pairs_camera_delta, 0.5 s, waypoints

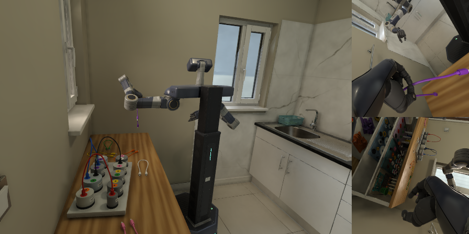R 139 31 1944, -84 42 35, -27 23 -93, 19, tips 15 23 124, 15 70 125, 7 43 74, -10 40 66, -21 39 60. L -329 -110 1688, -12 88 46, -96 2 -29, 0, tips 18 -39 107, 19 -53 109, 6 -45 62, -10 -43 56, -22 -42 51. Base. Camera 1504, 6 -96 -26

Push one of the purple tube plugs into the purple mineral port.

R: position x=+0 y=+0 z=+0 rotation rx=+0.1 ry=+0.0 rz=+0.0 grip=+1 thumb thumb_x=+0 thumb_y=+0 thumb_z=+0 index index_x=+0 index_y=+0 index_z=+0 middle middle_x=+0 middle_y=+0 middle_z=-1 ring ring_x=+0 ring_y=+0 ring_z=+0 little little_x=-1 little_y=+0 little_z=-1 | L: position x=+62 y=-16 z=+20 rotation rx=+0.4 ry=+18.3 rz=+5.4 thumb thumb_x=+4 thumb_y=-26 thumb_z=-21 index index_x=+6 index_y=+25 index_z=-21 middle middle_x=+0 middle_y=+1 middle_z=+1 ring ring_x=+0 ring_y=+0 ring_z=+0 little little_x=+0 little_y=+0 little_z=+0 | base forward=+0 left=+0 turn_left=+0.0
